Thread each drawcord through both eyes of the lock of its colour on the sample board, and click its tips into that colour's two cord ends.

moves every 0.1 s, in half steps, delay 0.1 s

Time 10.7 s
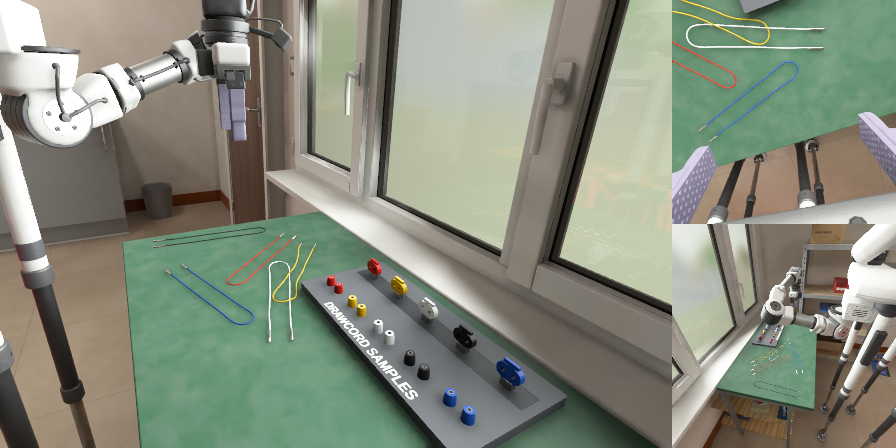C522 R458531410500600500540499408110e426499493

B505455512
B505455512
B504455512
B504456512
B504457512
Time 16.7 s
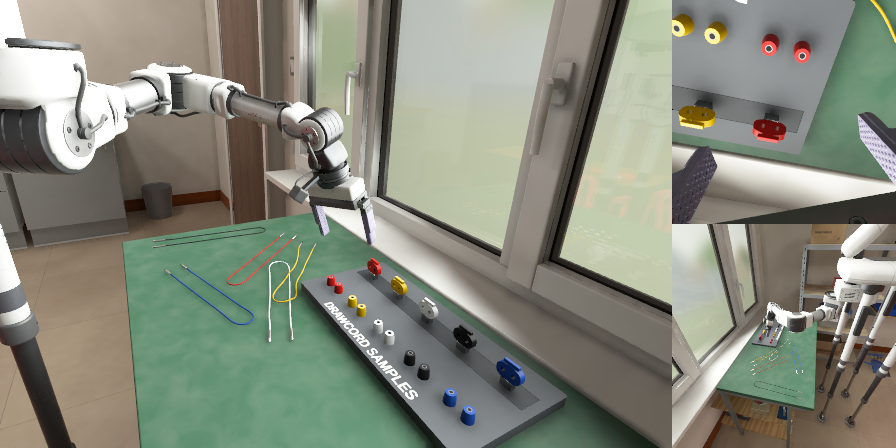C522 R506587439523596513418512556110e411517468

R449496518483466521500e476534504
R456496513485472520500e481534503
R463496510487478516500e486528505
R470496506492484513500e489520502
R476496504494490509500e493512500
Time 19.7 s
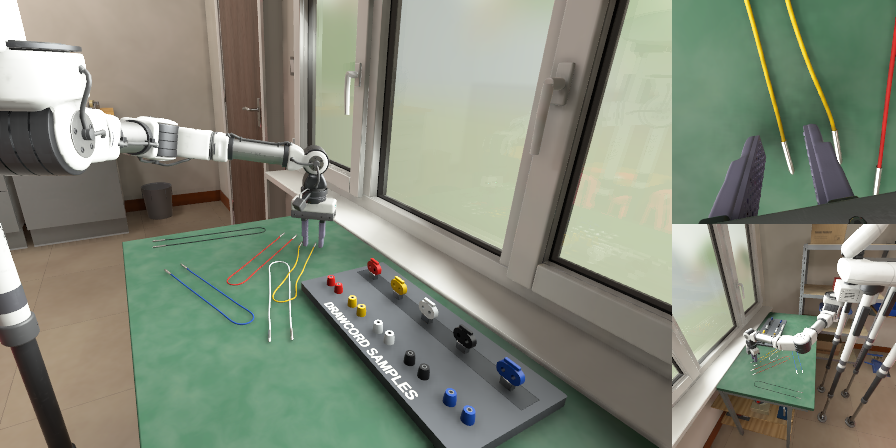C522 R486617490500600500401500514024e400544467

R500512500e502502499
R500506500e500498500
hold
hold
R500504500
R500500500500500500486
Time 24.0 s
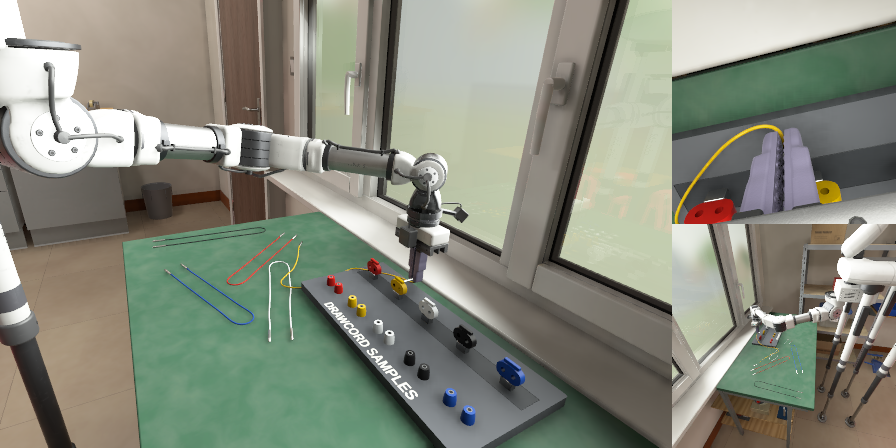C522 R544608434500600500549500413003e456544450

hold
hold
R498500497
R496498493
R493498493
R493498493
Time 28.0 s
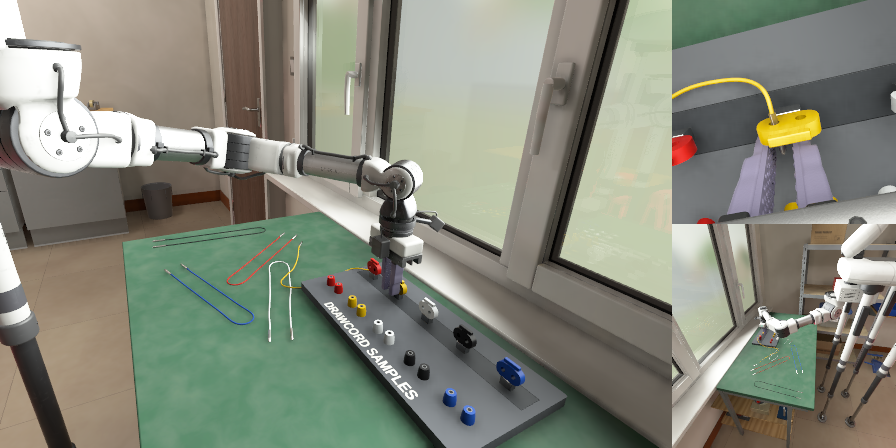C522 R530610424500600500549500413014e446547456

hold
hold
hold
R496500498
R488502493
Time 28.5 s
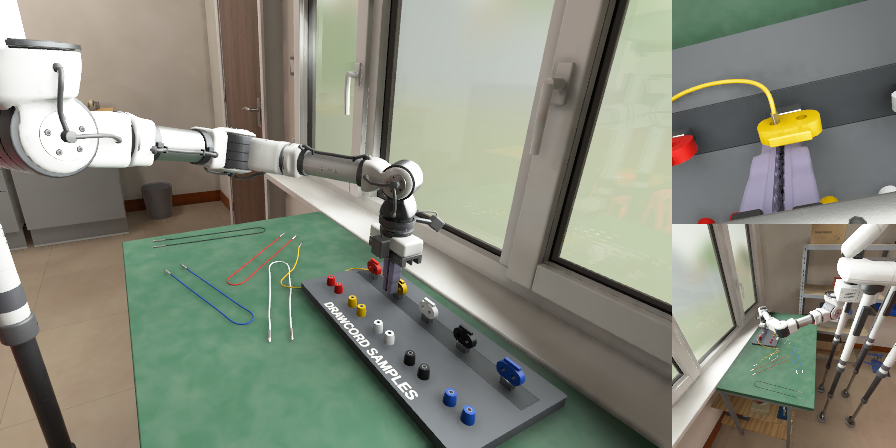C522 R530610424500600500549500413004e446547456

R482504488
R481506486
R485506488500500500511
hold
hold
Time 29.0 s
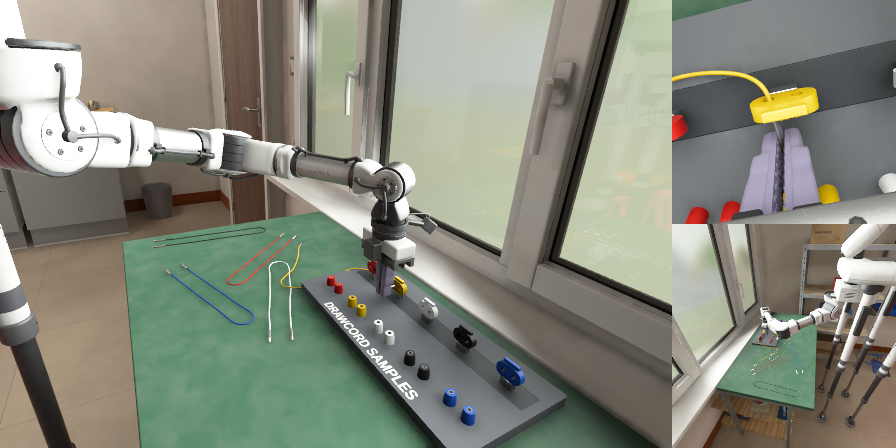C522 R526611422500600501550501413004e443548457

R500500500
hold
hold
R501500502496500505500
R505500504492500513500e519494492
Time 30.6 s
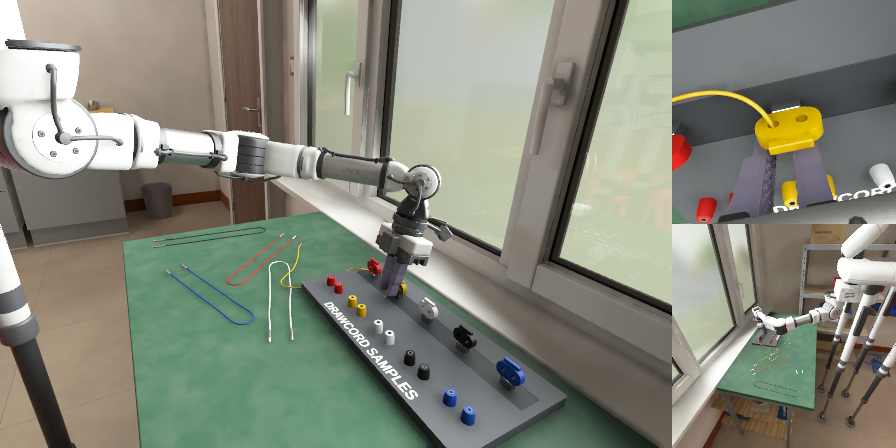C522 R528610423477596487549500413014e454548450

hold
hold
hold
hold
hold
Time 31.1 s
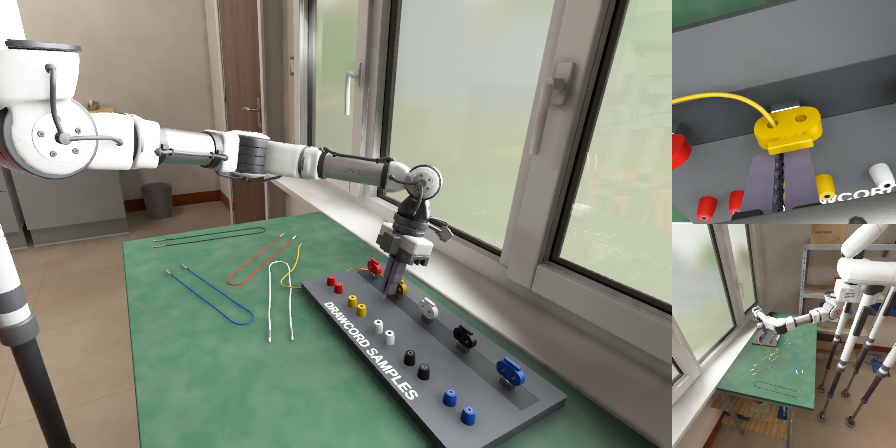C522 R529610423477596487549500413004e454548450

R492498496504498492500
R479490483509498482500
R467482476514500474500e441492538
R461478478517502469500e435484539
R462476483521500464500
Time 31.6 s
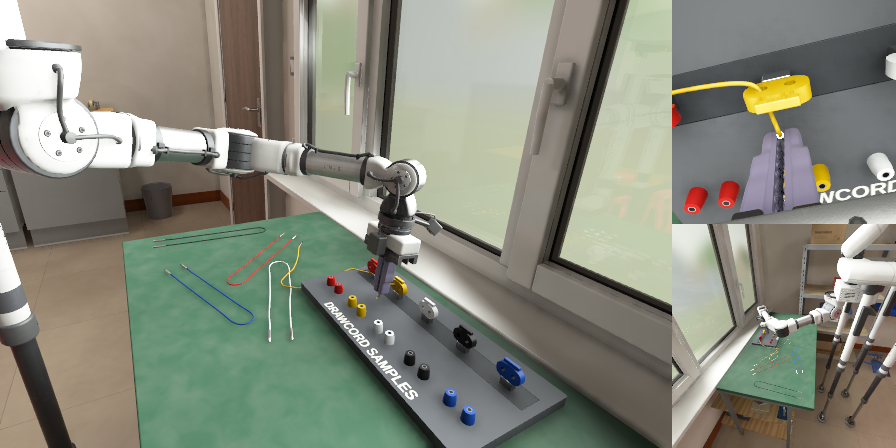C522 R523607419494600497549500413003e443546457

R462474487522500461500
R462474487521500459500
R462474487521500459500
R466476489522500461500e443494519
R470482491524500460500e451498514
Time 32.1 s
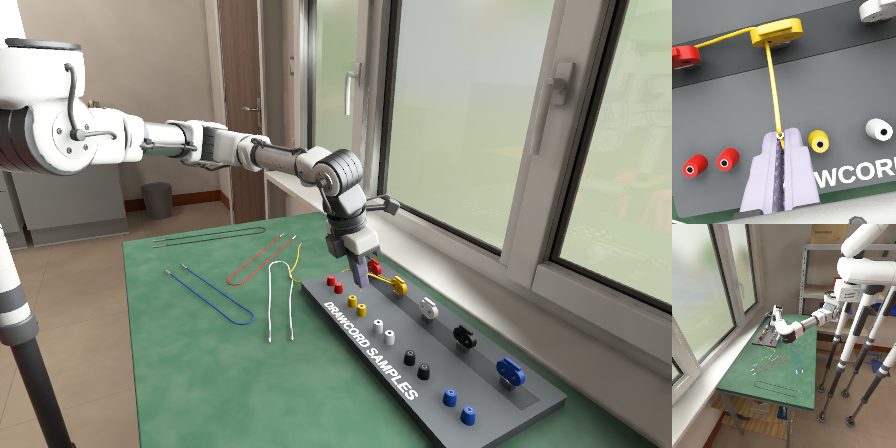C522 R514601416527595515550500413003e429545463

R479494495522500461500e461508507
R491508497518500466500e474518501
R499512498513500477500e484516501
R499508498507500488500
R500502500
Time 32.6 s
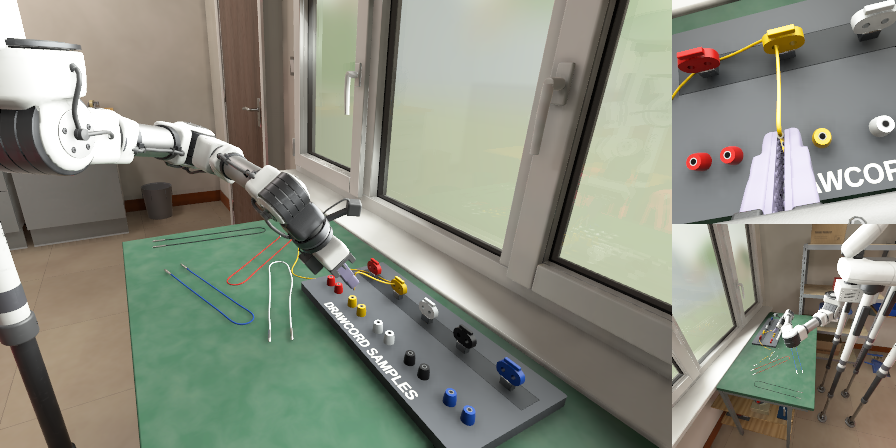C522 R510601415552580530550500413003e420547465

R500500500
hold
R500504500
R498510501
R499514503
R498516504
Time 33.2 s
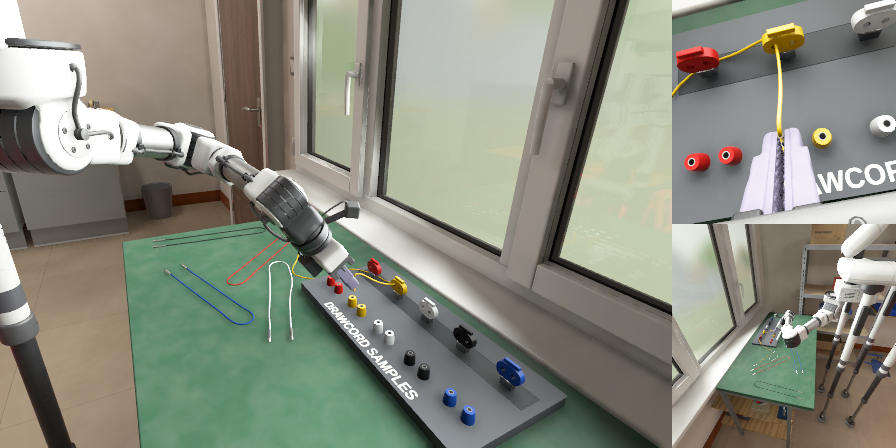C522 R510602415552580530550500413003e419548465

R499514503
R498512501
R500510500
R500510500
hold
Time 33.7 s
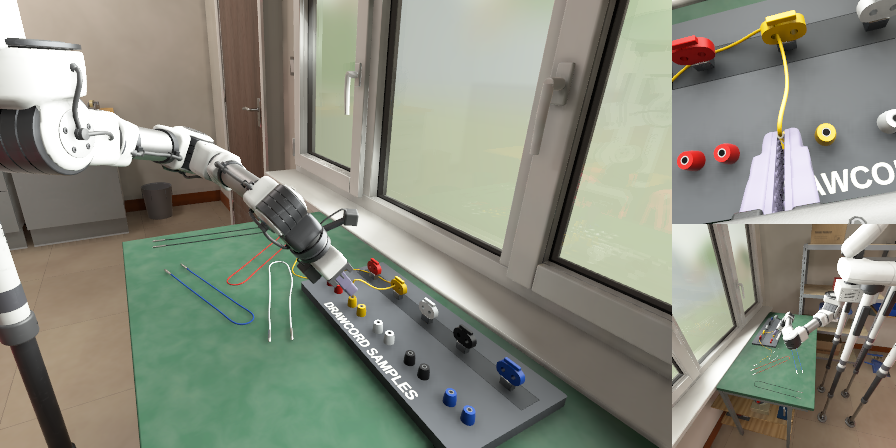C522 R510605416552580530550500413004e418550465

hold
hold
R500510500
R500516500
R503520501
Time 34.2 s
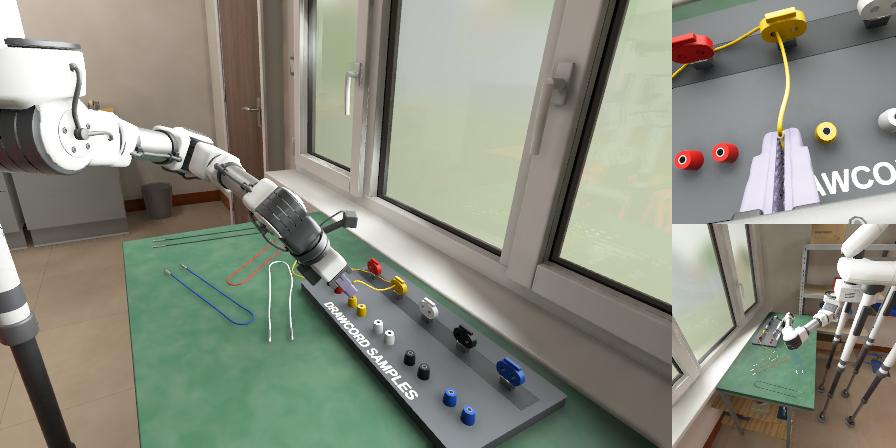C522 R510606416553579530550500413003e418550464

R503522501
hold
R500510500
hold
hold
R500504500e504492502
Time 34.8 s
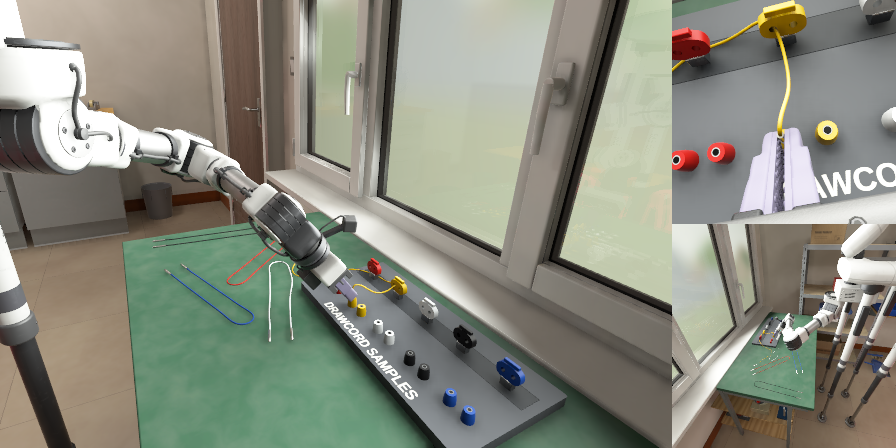C522 R510608416553579531550500413003e418552464

R500502500498500501512
R500500500
hold
hold
hold
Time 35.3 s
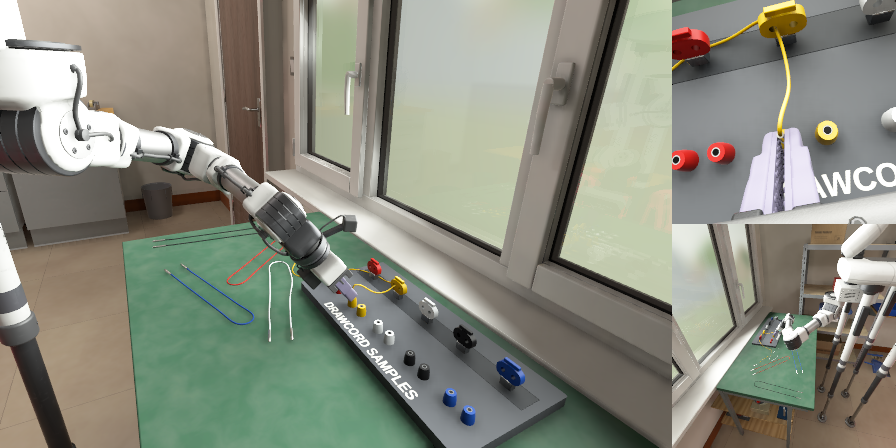C522 R510608416553579530550500413003e418551464

hold
R500496500499500503500
R497476499495500511500
R493454497489500520500
R492442496485500525500
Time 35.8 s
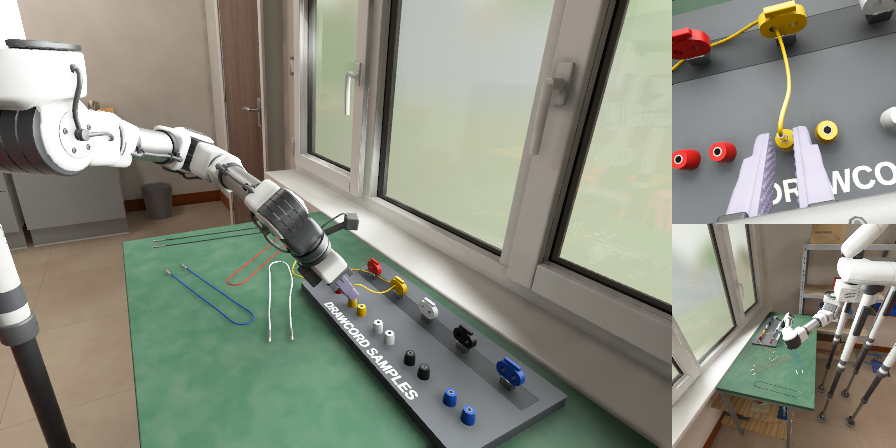C522 R509606416550582529550500413015e419549465

R494446495487500523500e518458505
R496466498491500516500
hold
hold
hold
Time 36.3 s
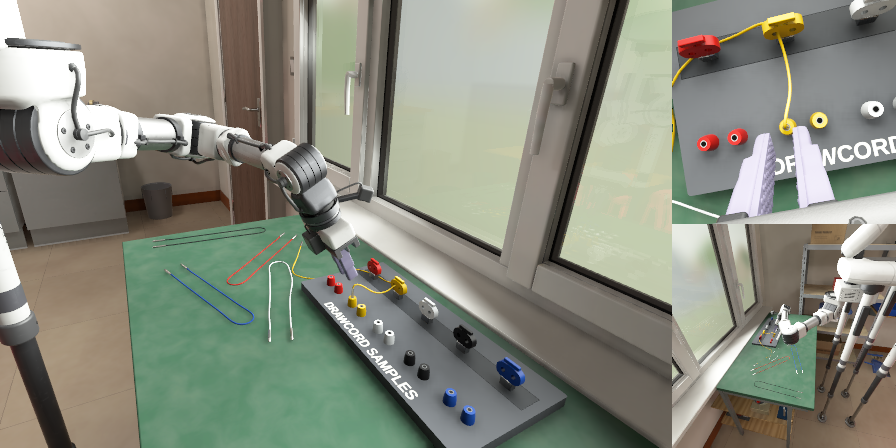C522 R508596415537591521550500413015e421542466

R489500527499522513500
R479502555498544526528
R471500578495556535500
R469500586494562541500
R465500591495568539500
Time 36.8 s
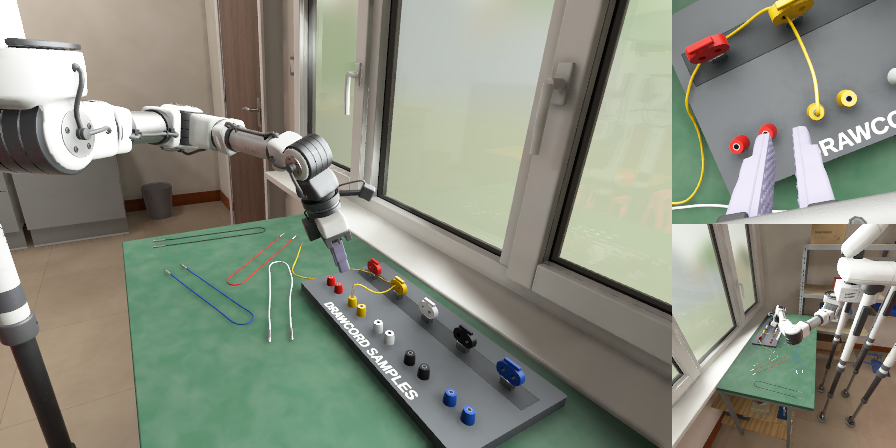C522 R504596425526596511526504403015e413536468

R464500592495570535500
R464498590496566527500
R468498585500564517500
R467500587501566509500e470484501
R465500594502570503500e455486501
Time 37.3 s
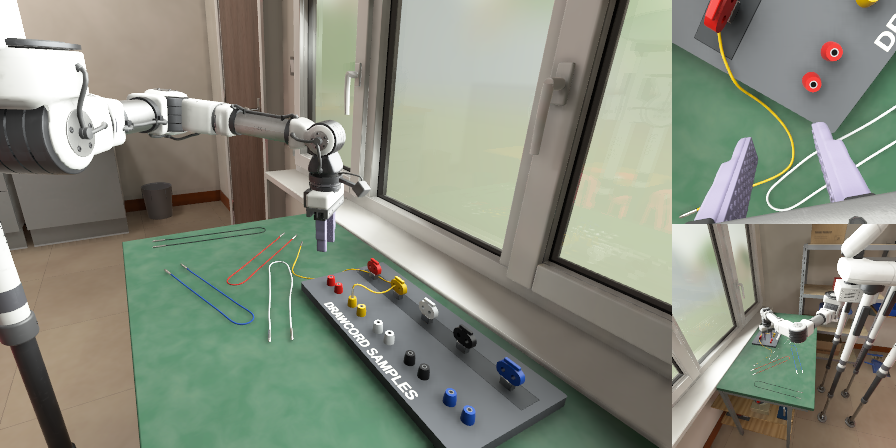C522 R495596448502600500466500406043e406529469

R462500601500574500500e454494500
R460500602500578500500e456500499
R460506602500578500500e463500499
R463514598502576499500
R467528590502570499500
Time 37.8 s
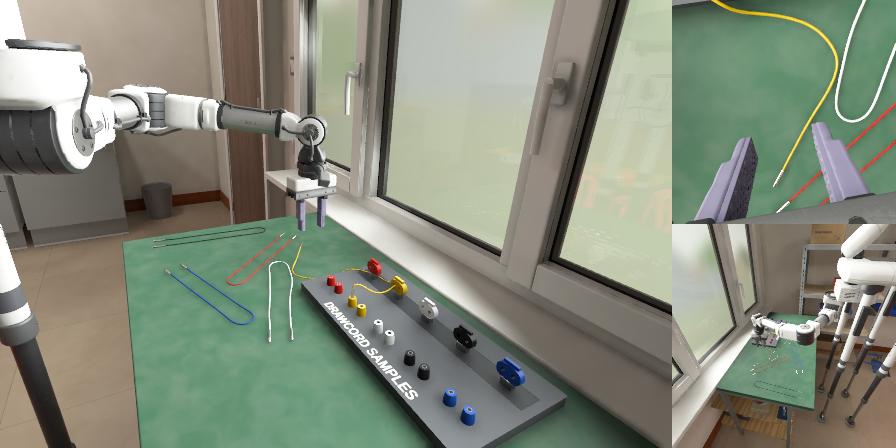C522 R485596474500600499415500448043e395528468

R471540578500562500500
R477548562500552500500
R482548548502540499500e496520498
R489532527503522501500e503508501
R497510509503508501500
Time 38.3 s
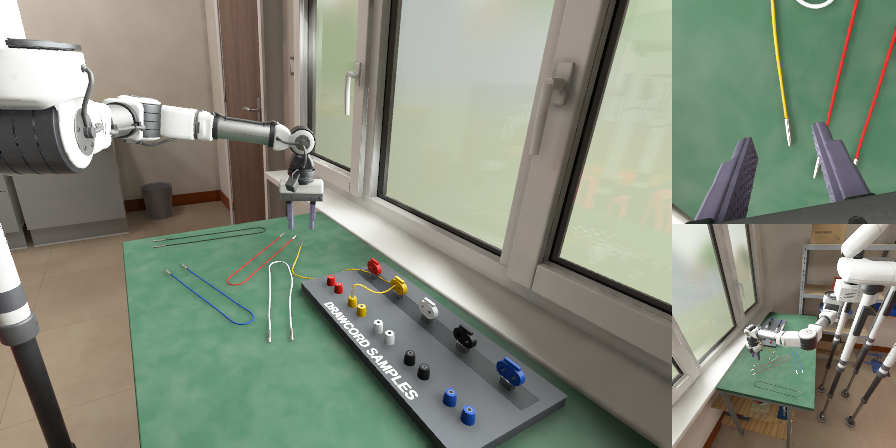C522 R478606493500600499400500497043e392534468

R500502500500502500500
hold
hold
R500520493500502500500
R503540486500504500470
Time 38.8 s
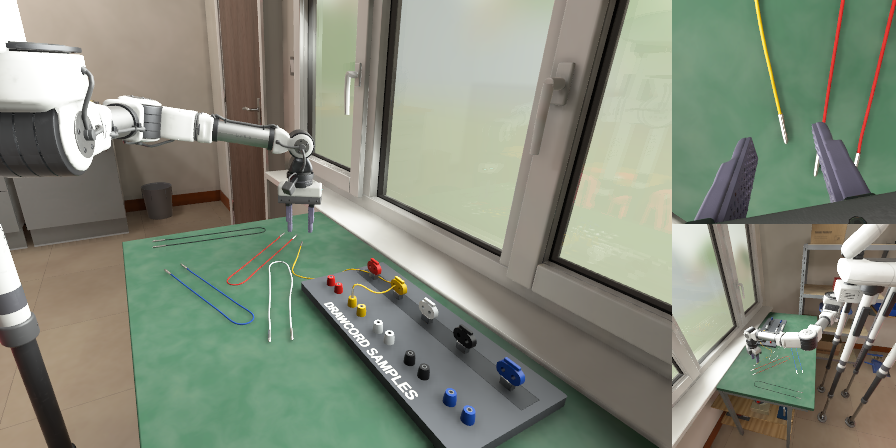C522 R477607494500600500400500501043e392534468

R503546486500504500500
R503540491500504500500
R501530494
R501522497
R500512500
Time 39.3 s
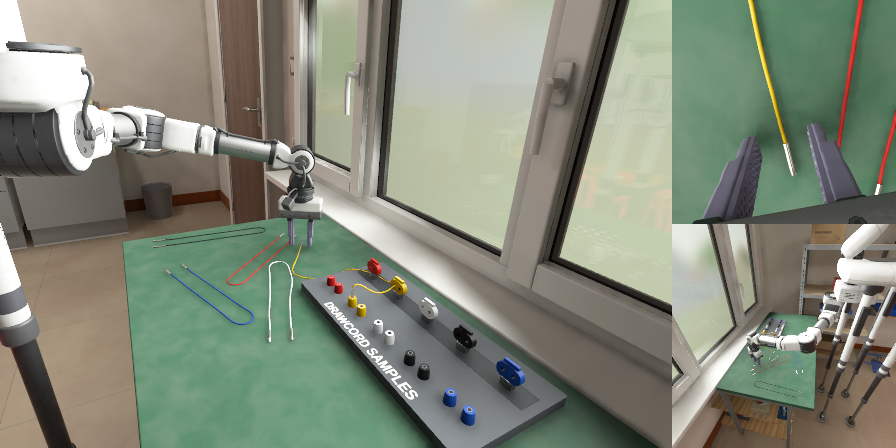C522 R478618492500600500400500504022e393540467

hold
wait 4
R500500500500500500486
hold
hold
hold
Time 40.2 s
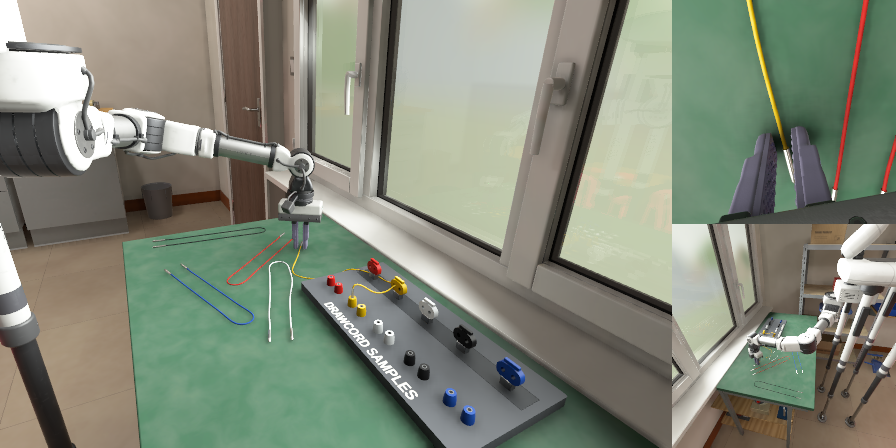C522 R478619491500600500400500504010e393540467

hold
hold
R499494503
R501470504e498480501
R500450507e497468502
R499460506e499474503
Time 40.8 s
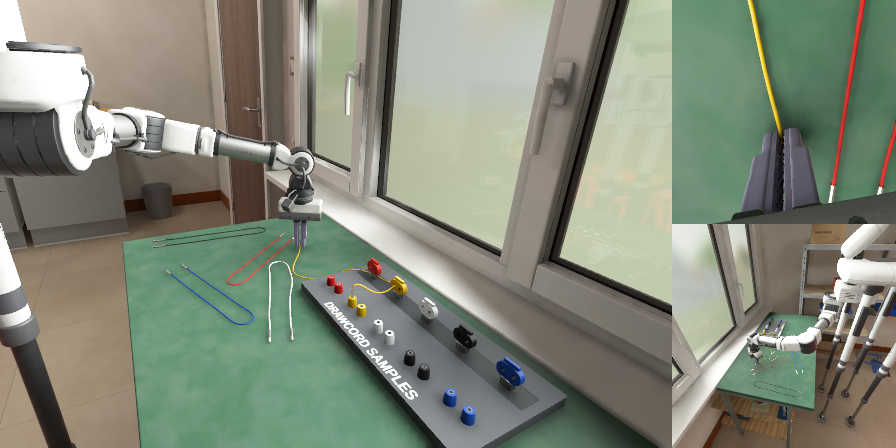C522 R478616492500600500400500504003e393539467

R499486503
hold
hold
hold
R506500498500496500500
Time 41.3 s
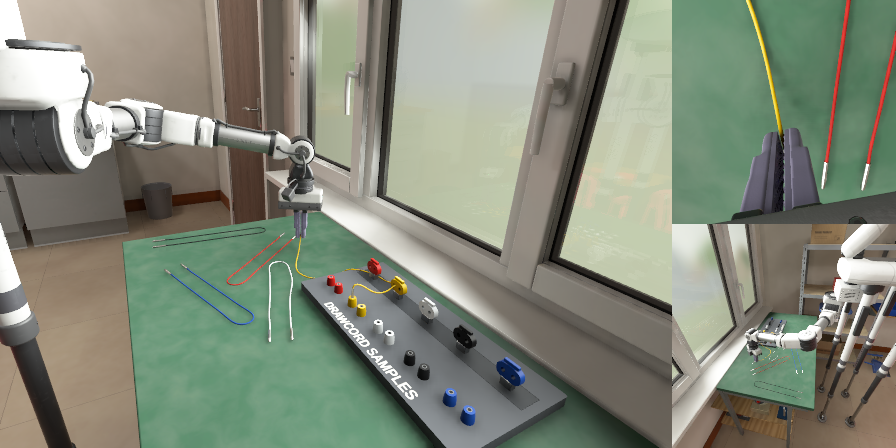C522 R478611493500600500400500504003e392535468

R530498494500482500500
R560492488500466500500
R590488483503450501500
R607486480503440501500e601496499
R616486479502436499500e614496493
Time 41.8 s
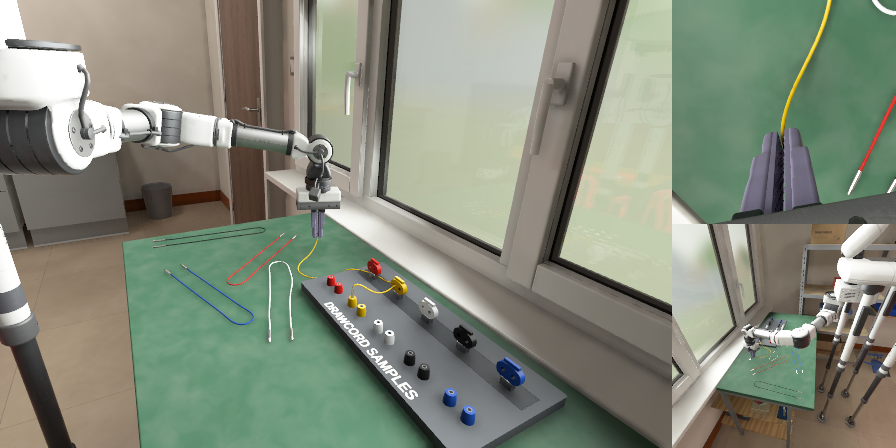C522 R492609490500600500403500476003e403536468

R618484478502434499500e612498484
R617484476502434499500e617500476
R615486473502434499500e614502469
R612486462502430499500e607496461
R605490448502428499500e599496457
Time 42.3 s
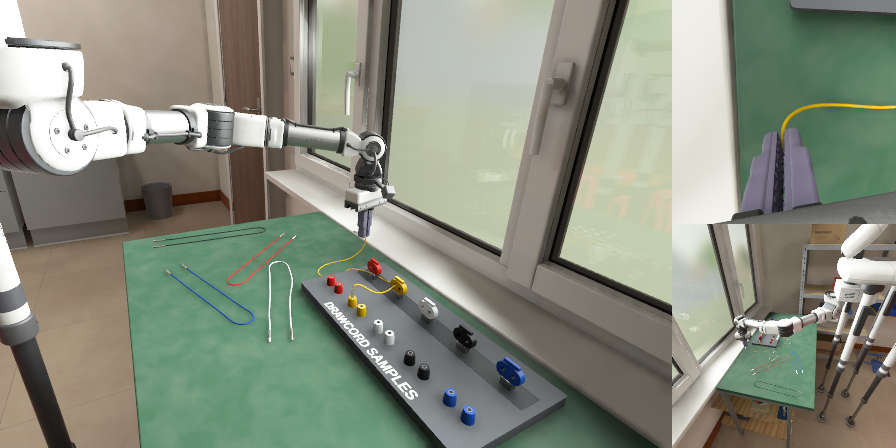C522 R523605483500600500434500425003e433536463

R593492430502430499500e585500457
R579496413502430499500e565500461
R567498403502432499500e560500464
R561500398500432500500e552500462
R553502394499432498500e549506465
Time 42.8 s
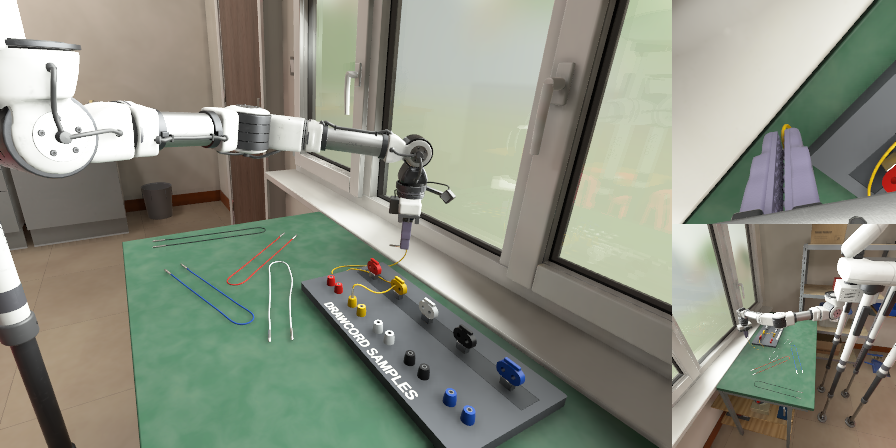C522 R545604462500600501492501400003e454535453

R548504393499434498500e546504464
R532510401500444500500
R515514412500454500500
R492514428500464500500
R474512440499476498500
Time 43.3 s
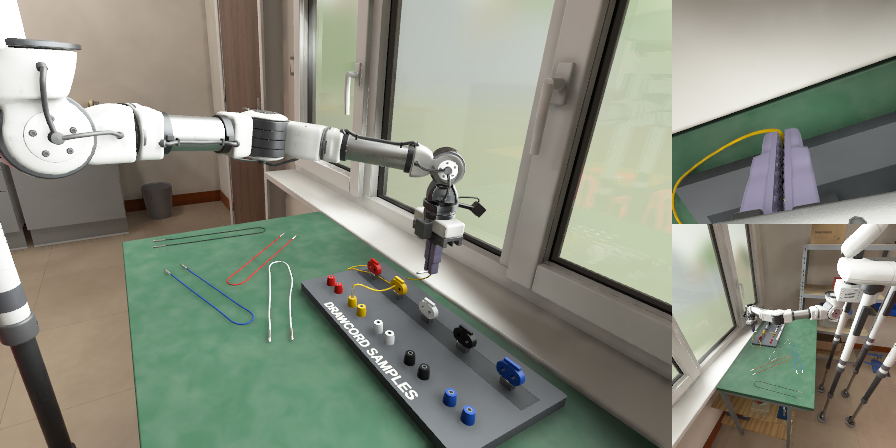C522 R554606437500600500542500409003e464537445

R466510458500488500500e479498519
R469506473
R482502488498498501500
R492502496
hold
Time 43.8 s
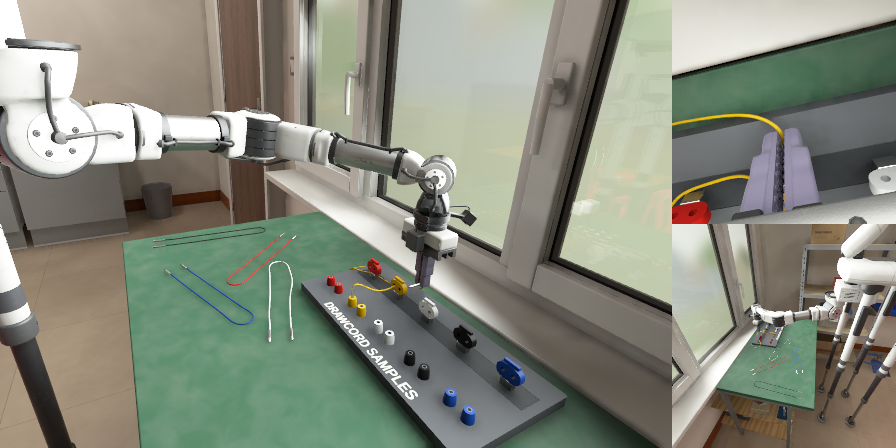C522 R547608428500600500549500413003e460537448

hold
R497500499
R493500497
R491500497
R491500497
R489500495
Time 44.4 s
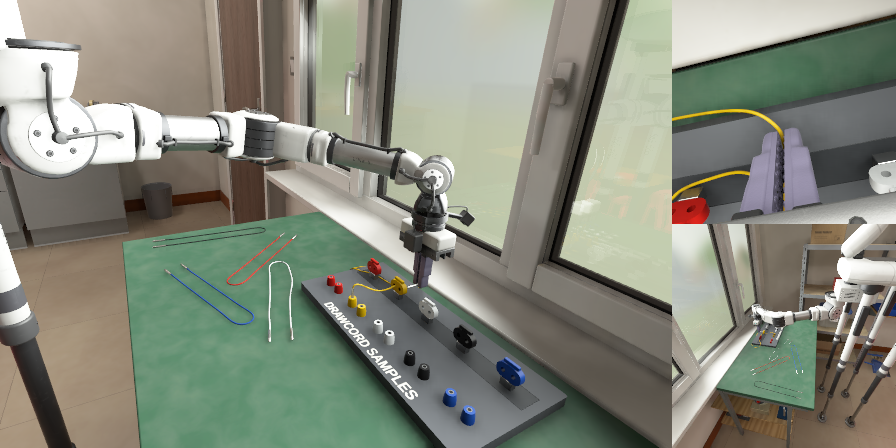C522 R546608428500600500549500413003e459538449

R486500493
R482500488
R479500487
R479500487
R480500489
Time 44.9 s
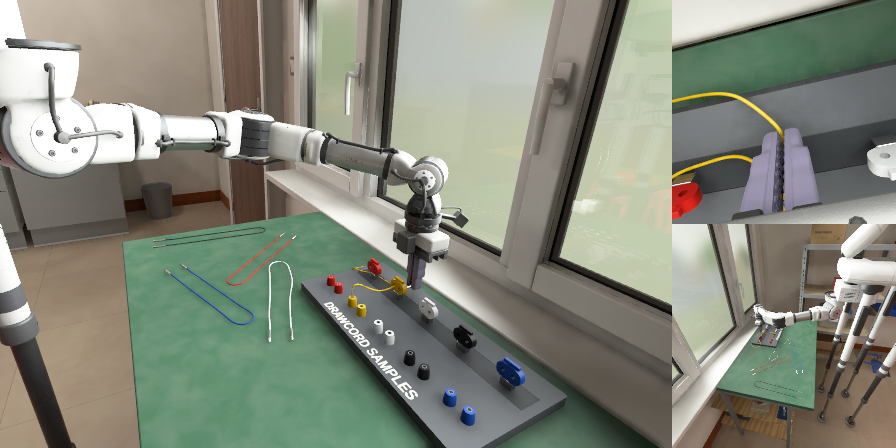C522 R542608426500600500549500413003e456538451

R487500495
hold
hold
hold
R501500497500500500511
hold
